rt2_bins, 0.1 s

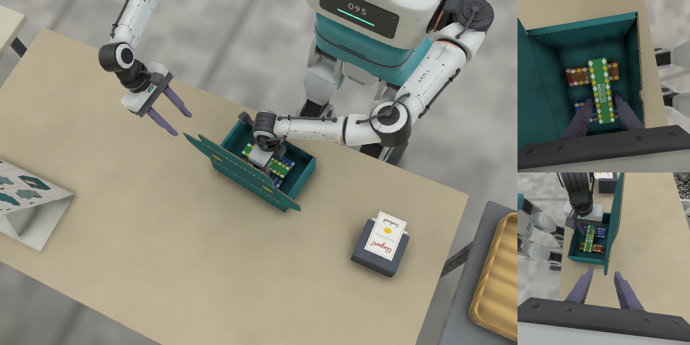R 552 -286 1032, -2 42 -91, 100 -6 -5, 50. L 468 -68 823, 0 0 -100, -100 5 0, 53. Base. Camera 912 286 2275, -26 -24 -94, -52 85 -7

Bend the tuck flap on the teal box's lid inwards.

0 128 128 128 128 128 128 155 128 129 140 128 128 128 149 128 128 128
